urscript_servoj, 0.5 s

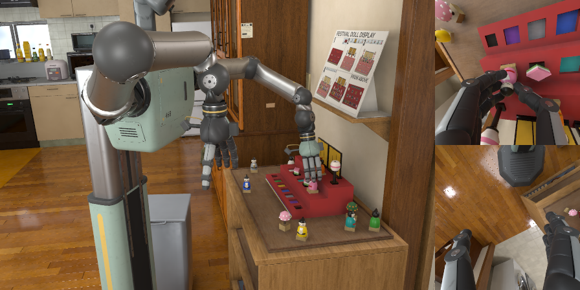R joints 121 48 -95 144 -83 27 97, 337 -186 369, 0 0 -100, 0 100 0, 126, tips 0 -75 145, 23 74 147, 0 74 147, -23 74 147. L joints 90 73 -111 103 -55 -1 41, 504 395 141, 19 -18 -97, -20 96 -21, 17, tips 0 18 144, 23 -10 146, 0 -16 147, -23 -11 146. Torso joints 781. Base. Camera 675 -1021 727, -35 88 -30, 93 36 -4
servoj([2.1178, 0.8357, -1.6554, 2.5196, -1.4572, 0.4740, 1.6953]) # right
rq_move(0) # right
set_thumb([0.000, -0.075, 0.145]) # right
set_index([0.023, 0.074, 0.147]) # right
set_middle([0.000, 0.074, 0.147]) # right
set_ring([-0.023, 0.074, 0.147]) # right
servoj([1.5630, 1.2672, -1.9317, 1.7924, -0.9534, -0.0209, 0.7231]) # left
rq_move(221) # left
set_thumb([0.000, 0.018, 0.144]) # left
set_index([0.023, -0.010, 0.146]) # left
set_middle([0.000, -0.016, 0.147]) # left
set_ring([-0.023, -0.011, 0.146]) # left
set_torso([0.781])
set_base([0.000, 0.000, 0.0000])

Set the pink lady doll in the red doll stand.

servoj([1.5575, 1.2266, -1.9397, 1.8773, -0.9882, -0.2077, 0.8065]) # left
rq_move(251) # left
set_thumb([0.000, 0.014, 0.143]) # left
set_middle([0.000, -0.010, 0.145]) # left
set_ring([-0.023, -0.012, 0.145]) # left
set_base([0.000, 0.000, -0.0001])
